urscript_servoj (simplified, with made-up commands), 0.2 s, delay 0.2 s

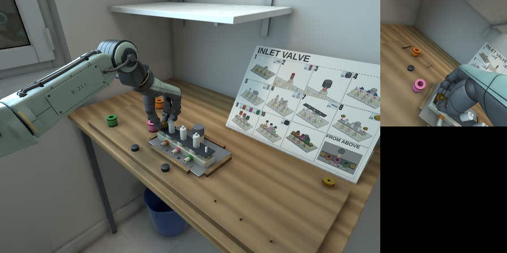R joints 42 -1 105 -4 -66 7, 458 -330 90, 1 -1 -100, 66 -75 2, 16, tips 20 38 149, 31 73 150, 8 73 149, -13 50 69. Torso joints 784. Base. Camera -176 -351 448, 85 -8 -52, -11 -99 -2
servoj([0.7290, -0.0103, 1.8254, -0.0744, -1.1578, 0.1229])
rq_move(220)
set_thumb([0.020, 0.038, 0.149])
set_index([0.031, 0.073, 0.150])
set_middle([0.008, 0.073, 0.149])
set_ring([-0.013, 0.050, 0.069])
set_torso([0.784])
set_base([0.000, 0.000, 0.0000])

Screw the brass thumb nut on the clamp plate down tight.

servoj([0.5773, 0.0271, 1.7845, -0.4368, -1.3046, 0.7277])
rq_move(252)
set_thumb([0.022, 0.051, 0.145])
set_index([0.030, 0.066, 0.148])
set_middle([0.007, 0.069, 0.148])
set_ring([-0.013, 0.052, 0.067])
set_base([0.000, 0.000, -0.0003])
